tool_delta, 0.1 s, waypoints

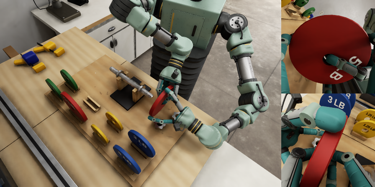R 97 612 408, -34 62 -71, -80 20 56, 4, tips 0 -12 144, -8 -2 137, 3 10 143. L 102 618 406, -76 -8 65, 6 -100 -5, 142, tips 0 92 141, 75 -43 144, -75 -43 144. Base. Camera 738, 1 81 59, 100 -1 0

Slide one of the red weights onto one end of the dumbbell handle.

R499500500500500500502t500506497i496497497m506493495 L498501499t500483507i478512507m521512507 B500500500
